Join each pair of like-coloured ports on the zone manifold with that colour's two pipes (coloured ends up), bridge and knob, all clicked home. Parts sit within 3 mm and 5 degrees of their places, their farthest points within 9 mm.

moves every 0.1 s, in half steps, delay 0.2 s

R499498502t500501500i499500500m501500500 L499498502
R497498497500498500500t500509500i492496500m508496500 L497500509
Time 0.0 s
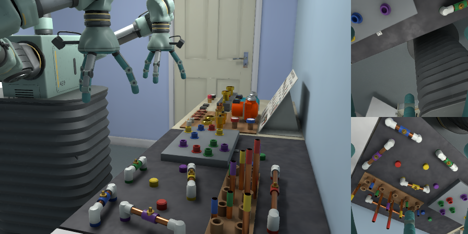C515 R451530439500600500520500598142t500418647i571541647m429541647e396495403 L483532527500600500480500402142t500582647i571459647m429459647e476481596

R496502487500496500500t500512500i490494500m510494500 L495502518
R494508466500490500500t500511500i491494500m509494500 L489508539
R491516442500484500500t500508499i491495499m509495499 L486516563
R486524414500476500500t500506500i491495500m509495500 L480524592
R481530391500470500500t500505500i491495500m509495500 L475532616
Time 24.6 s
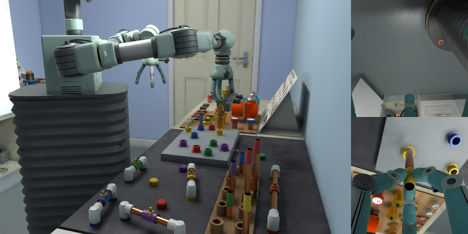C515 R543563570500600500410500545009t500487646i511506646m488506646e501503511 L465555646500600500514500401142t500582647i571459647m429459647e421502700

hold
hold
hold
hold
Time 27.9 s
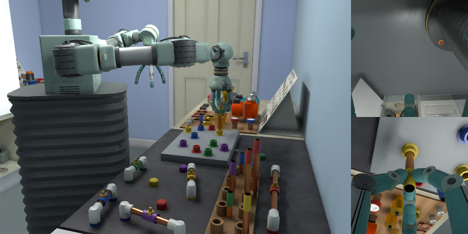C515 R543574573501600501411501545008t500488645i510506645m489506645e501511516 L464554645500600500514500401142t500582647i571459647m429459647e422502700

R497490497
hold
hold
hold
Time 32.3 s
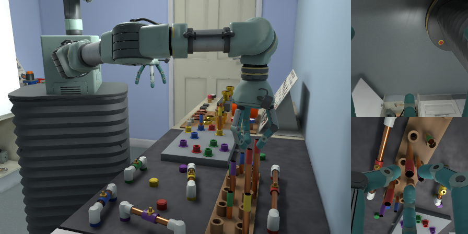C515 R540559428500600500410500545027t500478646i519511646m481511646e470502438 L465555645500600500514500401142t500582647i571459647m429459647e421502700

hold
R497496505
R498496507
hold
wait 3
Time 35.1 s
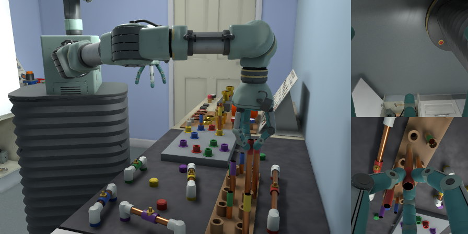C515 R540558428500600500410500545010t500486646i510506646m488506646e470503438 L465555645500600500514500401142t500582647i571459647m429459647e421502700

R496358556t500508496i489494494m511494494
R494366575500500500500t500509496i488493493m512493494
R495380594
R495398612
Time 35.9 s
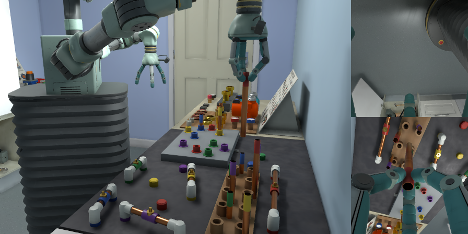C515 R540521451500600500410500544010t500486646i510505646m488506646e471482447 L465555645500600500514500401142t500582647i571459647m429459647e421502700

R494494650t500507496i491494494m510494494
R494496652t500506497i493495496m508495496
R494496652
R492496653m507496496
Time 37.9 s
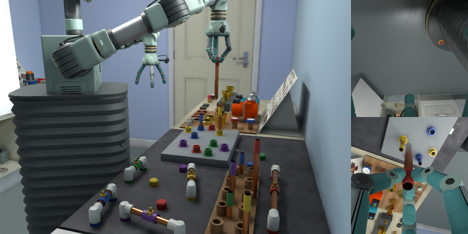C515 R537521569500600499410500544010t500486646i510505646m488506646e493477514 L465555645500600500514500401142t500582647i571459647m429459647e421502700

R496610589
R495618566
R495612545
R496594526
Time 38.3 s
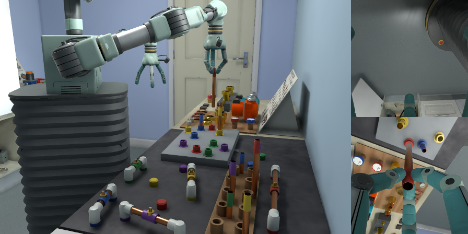C515 R537536586500600499410500544010t500486646i510505646m488506646e494487530 L465555645500600500514500401142t500582647i571459647m429459647e422502700

R497570511
R497544503
Rm507495496
hold
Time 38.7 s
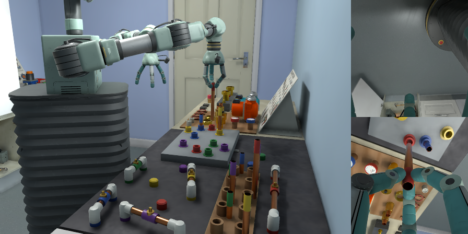C515 R537551591500600499410500544010t500486646i510505646m488506646e496497534 L465555645500600500514500401142t500582647i571459647m429459647e422502700

hold
hold
hold
hold
R496498495
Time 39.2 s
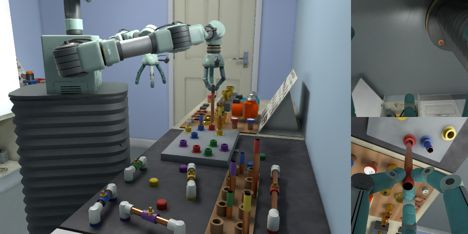C515 R537553592500600500410500544010t500485646i510505646m488506646e496499534 L465555645500600500514500401142t500582647i571459647m429459647e422502700

R495498491
hold
hold
hold
hold
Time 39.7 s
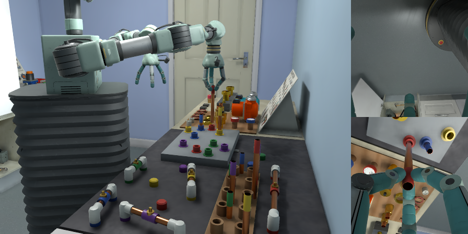C515 R537553591500600500410500544010t500485646i510505646m488506646e496499533 L465555645500600500514500401142t500582647i571459647m429459647e422502700

R497506497
R495514497
R494518495
R494518495
R497516497
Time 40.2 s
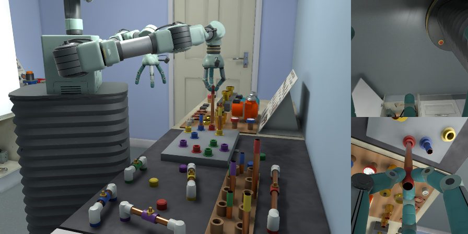C515 R537553591500600500410500544010t500485646i510505646m488506646e497500532 L465555645500600500514500401142t500582647i571459647m429459647e422502700

R497516497
R497512497
hold
R497502497
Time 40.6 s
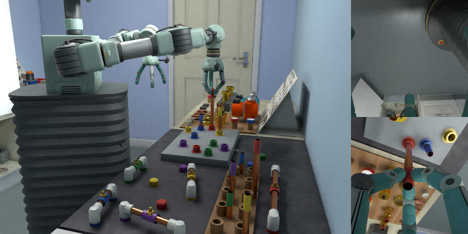C515 R536557591500600500410500544010t500485646i510505646m488506646e497502532 L465555645500600500514500401142t500582647i571459647m429459647e422502700

hold
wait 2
R497508497t499510495i487492492m513492493
R497520497t499515492i481489487m518488488
R497530497t499516491m519488487
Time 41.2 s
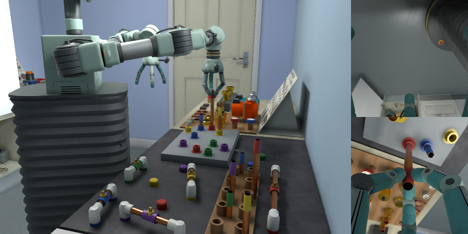C515 R536558591500600500410500544010t500485646i510505646m488506646e497503532 L465555645500600500514500401142t500582647i571459647m429459647e422502700

R497534497t499515492i482489487
R497532497t499515492m518489488
R497540497t499518490i479487484m522487484
R499540496t500522487i473485478m528486479
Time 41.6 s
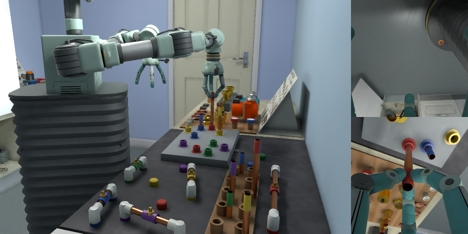C515 R536561591500600500410500544008t500486645i509505645m488505645e498504531 L465555645500600500514500401142t500582647i571459647m429459647e422502700

R499536498t500525484i470483474m532484475
R499526498499500504500t500525484i470483474m532484475
R498514499
R498502499
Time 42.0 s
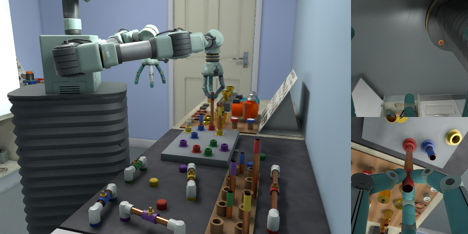C515 R536562591501600500410501544007t500487644i508505644m489505644e498505531 L464554645500600500514500401142t500582647i571459647m429459647e422502700

R498492499
R497490497
hold
R495492497
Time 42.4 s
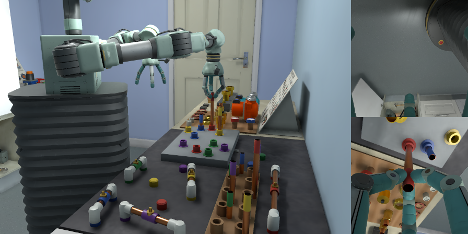C515 R536561591500600500410500544008t500487644i509505645m489506644e498505532 L465555645500600500514500401142t500582647i571459647m429459647e422502700

hold
hold
Rt500519489i475486481m525486482
R498494499t500507497i491495495m509495495
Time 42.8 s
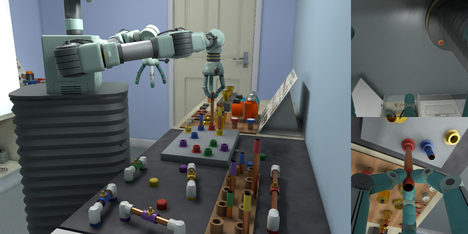C515 R536561591499600500410499544008t500487644i509505645m489506645e498504531 L465555645500600500514500401142t500582647i571459647m429459647e421502700

Rt500499500i501500500m500501500
R498494499t500498500i502501500m499501500
R497482497t500497499i502501499m498502499
R496464495i501501499m498501499
R496434480m498501500
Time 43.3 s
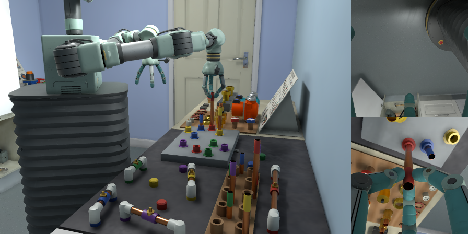C515 R536561591499600500410499544013t500484645i511507646m487507646e498504532 L465555645500600500514500401142t500582647i571459647m429459647e421502700

R496414459t500499500i501501500m498501500
R498418423t500499501i505503501m497502501
R498438390t500497501i506503501m497502501
R498464365t500497501i505503501m497502501e514482368
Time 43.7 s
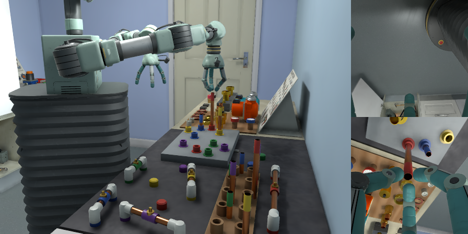C515 R536551588500600500410500544016t500483644i512507645m485508645e497499530 L465555646500600500514500401142t500582647i571459647m429459647e421502700

R497482353t500497501i503502501m498502501e511496357
R496494351t500498501i502501501e505508358
R496500351m499501501e496508363
R497504353
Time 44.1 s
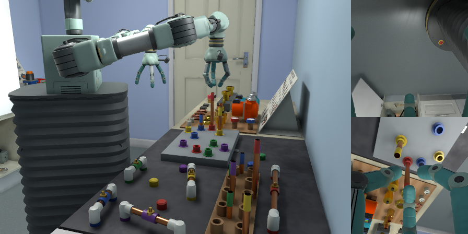C515 R536545568500600500410500544025t500479646i518510646m482510646e499494511 L465555645500600500514500401142t500582647i571459647m429459647e422502700

R497506353
R496510351
R496514351
R498516350
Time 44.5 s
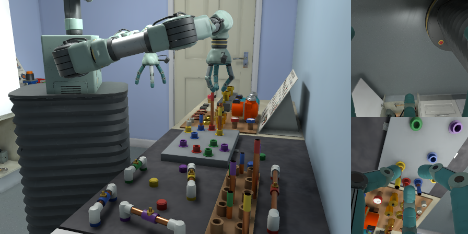C515 R536546546500600500410500544027t500479646i518511647m481511647e498495489 L465555645500600500514500401142t500582647i571459647m429459647e421502700

R499520352
R499524354
R497528354
R498534356
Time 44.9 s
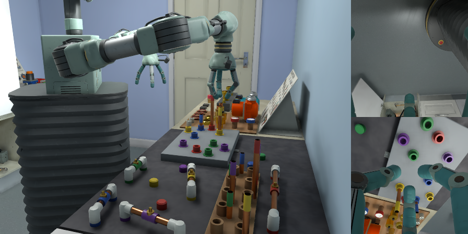C515 R536549522500600500410500544027t500479646i518511647m481511647e492497470 L465555645500600500514500401142t500582647i571459647m429459647e421502700

R496538357
R497546359
R497550361
R499560366
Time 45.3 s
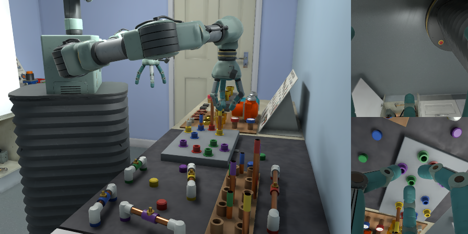C515 R536555500499600500410499544027t500479646i518511647m481511647e485500455 L465555645500600500514500401142t500582647i571459647m429459647e421502700

R498566371499500498500
R497578382
R496588390
R497592413
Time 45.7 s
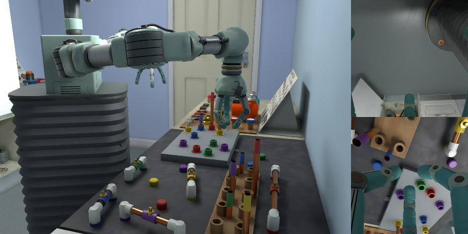C515 R536564479499600500410499544027t500479646i518511647m481511647e477505444 L465555645500600500514500401142t500582647i571459647m429459647e421502700

R498588438
R498572465
R499552482
R498528494
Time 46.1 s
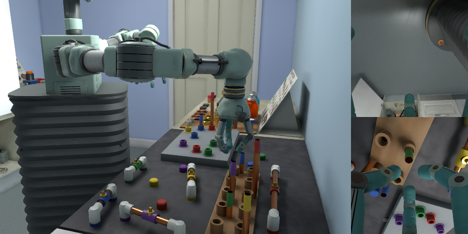C515 R536579466500600500410500544027t500479646i518511647m481511647e472512438 L465555645500600500514500401142t500582647i571459647m429459647e421502700

R498512499
hold
hold
hold
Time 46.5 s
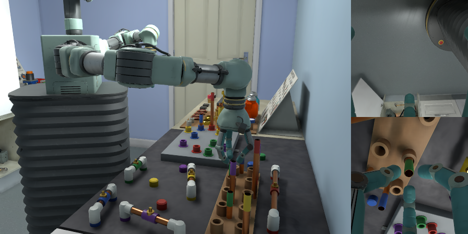C515 R536584464500600500410500544027t500479646i518511647m481511647e471516438 L465555645500600500514500401142t500582647i571459647m429459647e421502700

hold
hold
R499496502
R499496504
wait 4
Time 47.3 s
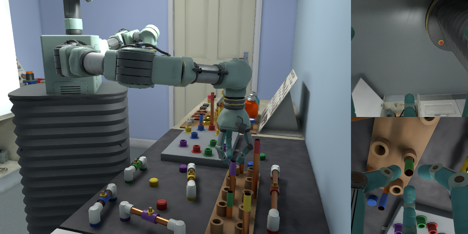C515 R537584465500600500410500544027t500479646i518511647m481511647e472516438 L465555645500600500514500401142t500582647i571459647m429459647e421502700

R498510501
R498524499500502500500
R498536499
R498538499t500503500i496498500m504498500
R498530501t500509500i495497500m505497500
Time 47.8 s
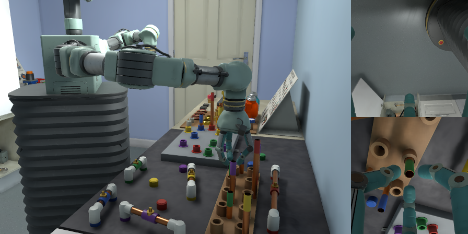C515 R537586465500600500410500544027t500479646i518511647m481511647e472516438 L465555645500600500514500401142t500582647i571459647m429459647e421502700

R498520501t500504501
Rt500504501i495497500m505497500
Rt500501500i498499499m502499499
Rt500505498i494496497m506497497
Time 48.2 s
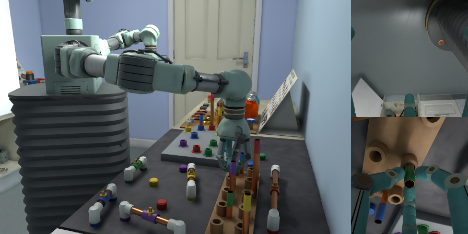C515 R537591465500600500411500545017t500484647i514508647m485508647e472519439 L465555645500600500514500401142t500582647i571459647m429459647e421502700

Rt500510495i489494494m511494494
Rt500512494i486492492m514492492
Rm513492493
hold
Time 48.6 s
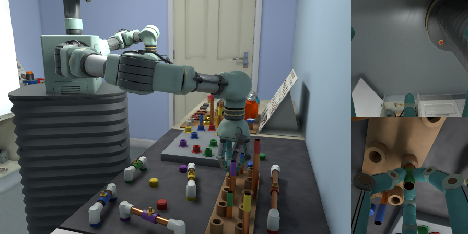C515 R537591465500600500411500545010t500487646i511506646m489507646e472519439 L465555645500600500514500401142t500582647i571459647m429459647e421502700

hold
R496484501
R496466501
R497434503
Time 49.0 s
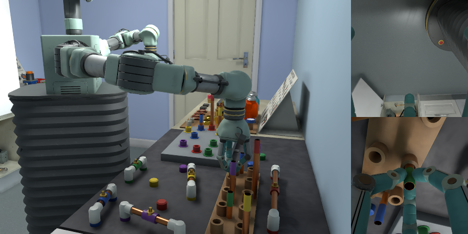C515 R537591465500600500411500545009t500487646i511506646m489507646e472519439 L465555645500600500514500401142t500582647i571459647m429459647e421502700

R495410512500498500500
R488408543500494500500
R478422578500492500500
R470446607500488500500
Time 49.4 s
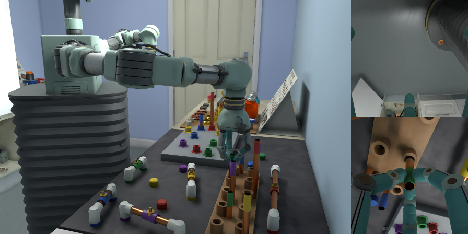C515 R536582466500600500410500545009t500487646i511506646m489507646e472516438 L465555645500600500514500401142t500582647i571459647m429459647e421502700

R466464623500488500500
R466478628500486500500
R465488632500486500500
R464496630501486502500
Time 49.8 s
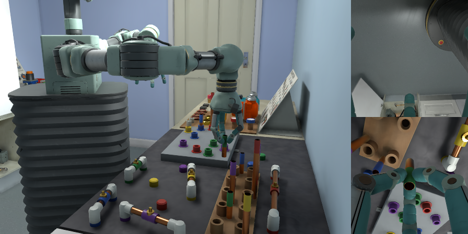C515 R533574481500600500408500539009t500487646i511506646m489507646e474511440 L465555645500600500514500401142t500582647i571459647m429459647e421502700

R466504628501486502500
R469510616501488502500
R473516598500490500500
R480520571
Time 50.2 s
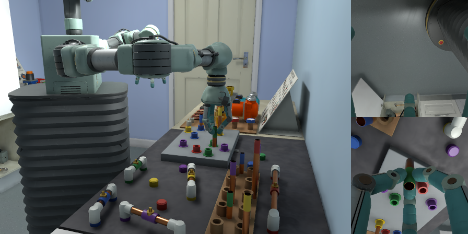C515 R528573501500600500405500532009t500487646i511506646m489507646e480511447 L465555645500600500514500401142t500582647i571459647m429459647e421502700

R486518544502496499500
R492514521
hold
hold
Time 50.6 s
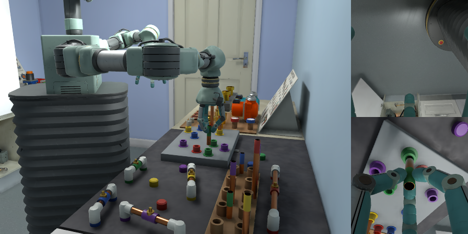C515 R525577513500600499404500529009t500487646i511506646m489507646e486513454 L465555645500600500514500401142t500582647i571459647m429459647e421502700

hold
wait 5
R499506496
R499514496
R499520496
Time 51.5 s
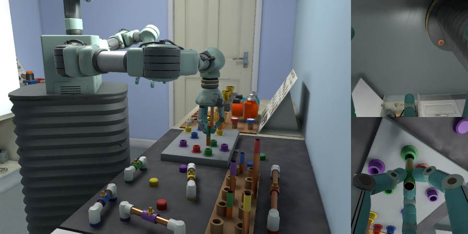C515 R525577513500600500404500529009t500487646i511506646m489507646e486514454 L465555645500600500514500401142t500582647i571459647m429459647e421502700

R498520499
R498518499
R498516499
R498512501
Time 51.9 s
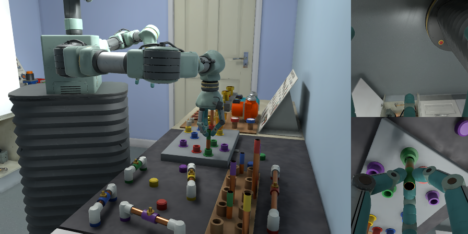C515 R525580513500600500404500529009t500487646i511506646m489507646e486516454 L465555645500600500514500401142t500582647i571459647m429459647e421502700

hold
hold
hold
R498498499
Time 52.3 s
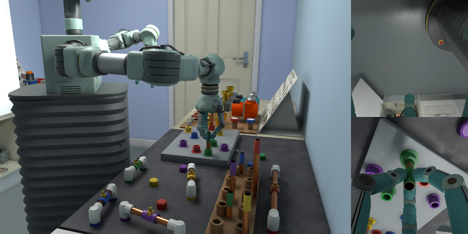C515 R525583513500600500404500528009t500487646i511506646m489507646e486517454 L465555645500600500514500401142t500582647i571459647m429459647e421502700

hold
R498504499t500515493i480490488m518488488
R498516499t500519490i476488484m522486484
R498526499i476488483m522486483
R498534499t500518490i478488484m522486484
R498534499t500516491i479488486m521487486
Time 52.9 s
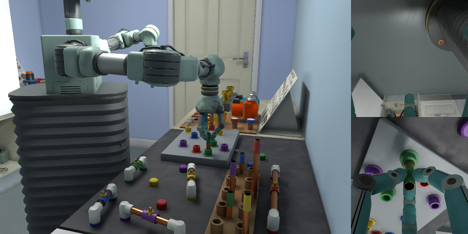C515 R525584513500600500404500529009t500488646i510506646m489506646e486518454 L465555645500600500514500401142t500582647i571459647m429459647e421502700

R498536499
R497540497i480488487m520488487
Rt500517490i480488486m521488486
R497532497t500518489i477486484m523487484
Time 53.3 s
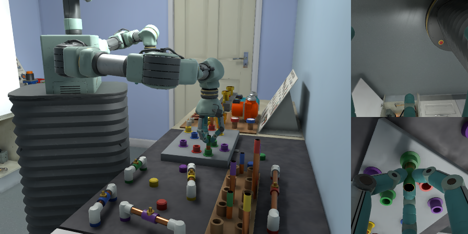C515 R525586513501600501404501529008t500488646i510506645m489506645e486519455 L464554645500600500514500401142t500582647i571459647m429459647e421502700

R497520497499498502500t500520488i475485482m525485482
R497506497t500523486i471483478m528483478
R497494497t500525484i469482475m530482475
R497490497i469481474m531482474
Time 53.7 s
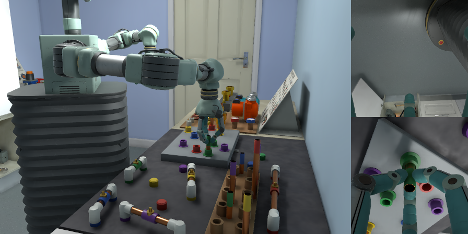C515 R525587513501600501404501529008t500489645i510507644m490506644e486520455 L464555645500600500514500401142t500582647i571459647m429459647e422502700

hold
hold
R498492499m531482474
R498492499i470482475m530482475
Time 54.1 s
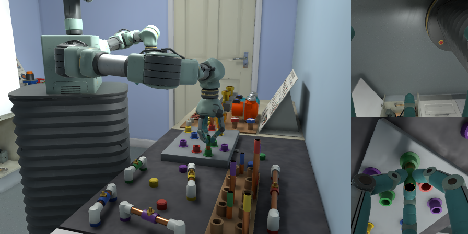C515 R525586513500600500404500528008t500489645i510507645m490506645e486519455 L465555645500600500514500401142t500582647i571459647m429459647e422502700

hold
Rt500519489i477486483m524486483
Rt500507497i492495496m509495496
R498494499t500499500i501500500m499500500
R498496499t500498500i502501500m499501500
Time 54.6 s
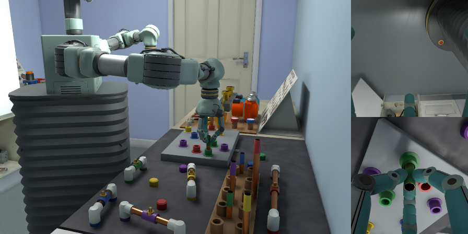C515 R525586513500600500404500528008t500488645i510507645m489506645e486519454 L465555645500600500514500401142t500582647i571459647m429459647e421502700

R498494499t500497499i502501499m498501499
R498482499t500497499i503502499m497502499
R499462496m498501499
R499434482t500495501i504502501m496502500
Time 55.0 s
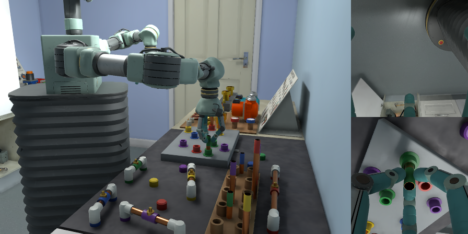C515 R525585513500600500404500528014t500485645i512508645m486508646e486519454 L465555645500600500514500401142t500582647i571459647m429459647e421502700

R500412458500498500500i504502501m497502501
R501414420500496500500t500496501i504501501m497502501
R501428387500494500500i503501501
R503448359500492500500
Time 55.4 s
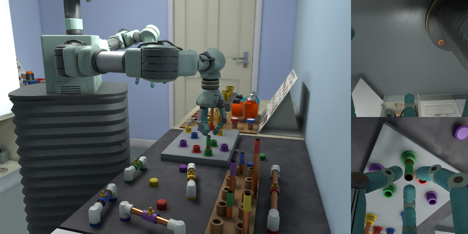C515 R525576510500600500404500528023t500480646i516510646m483510646e485514453 L465555645500600500514500401142t500582647i571459647m429459647e421502700

R504462348500492500500
R503472344500492500500
R503478344500492500500t500499500
R503482344498490501500
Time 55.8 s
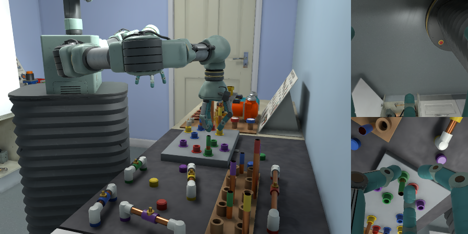C515 R526568489500600500403500524026t500479646i518511646m482511646e475509442 L465555645500600500514500401142t500582647i571459647m429459647e421502700

R505486344498490501500
R505490344498490501500
R504494342500492500500
R503504344500492500500
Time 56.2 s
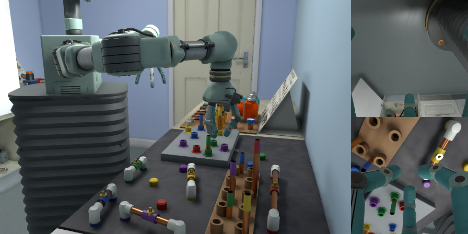C515 R527565465500600500402500519027t500478646i518511646m482511646e465508433 L465555645500600500514500401142t500582647i571459647m429459647e421502700

R503518346500492500500
R502542355498492499500e489508491
R502562368498492499500e499518496
R501578395498494499500
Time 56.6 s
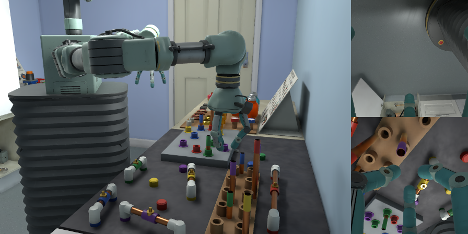C515 R528566441500600501401500515027t500478646i518511646m482511646e458509429 L465555645500600500514500401142t500582647i571459647m429459647e421502700

R499582423
R499570454
R499552477
R498528492
